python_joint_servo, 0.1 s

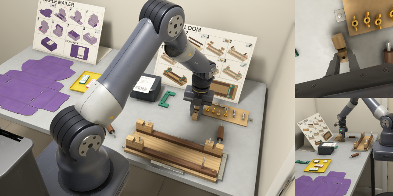R joints 26 56 76 0 49 -29, 523 -226 32, -1 0 -100, 6 -100 0, 22. Torso joints 539. Base. Camera -317 -341 789, 72 28 -64, 38 -92 2
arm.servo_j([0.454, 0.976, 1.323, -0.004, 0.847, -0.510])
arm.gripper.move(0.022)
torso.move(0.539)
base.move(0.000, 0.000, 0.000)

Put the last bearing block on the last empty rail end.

arm.servo_j([0.457, 0.932, 1.326, -0.003, 0.889, -0.469])
arm.gripper.move(0.000)
